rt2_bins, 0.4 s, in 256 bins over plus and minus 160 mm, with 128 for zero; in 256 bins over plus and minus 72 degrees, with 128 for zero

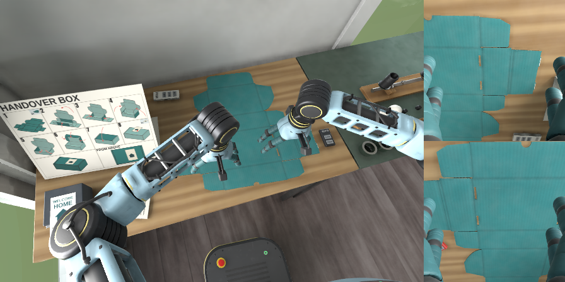R 468 -104 967, 0 0 -100, 2 100 0, 112, tips 19 -66 131, 19 66 131, -19 66 131, -19 -66 131. L 443 117 979, 0 0 -100, 2 100 0, 112, tips 19 66 131, 19 -66 131, -19 -66 131, -19 66 131. Base. Camera 221 182 1607, 41 -10 -91, -19 -98 2

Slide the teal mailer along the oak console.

0 131 131 109 128 128 128 0 128 128 128 128 128 128 128 128 128 128 128 128 123 126 124 127 125 126 0 128 128 128 128 128 128 128 128 128 128 128 128 128 128 128
